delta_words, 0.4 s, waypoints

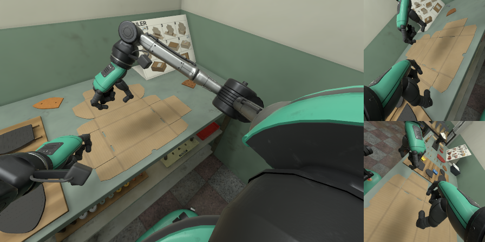R -198 331 343, 0 100 1, -80 0 -60, 30, tips 16 15 107, 16 78 107, 6 44 74, -10 40 66, -21 39 60. L -232 371 160, -1 100 8, 14 8 -99, 31, tips 16 -16 107, 16 -78 107, 7 -44 74, -10 -40 66, -22 -39 59. Base. Head -37 44. Camera 488, 5 75 66, 100 -7 0

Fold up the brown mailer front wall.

R near 1t500500500i500500500m500500500r500500500l500500500 L near 1 tipaway 0t500500500i500500500m500500500r500500500l500500500 B532401525
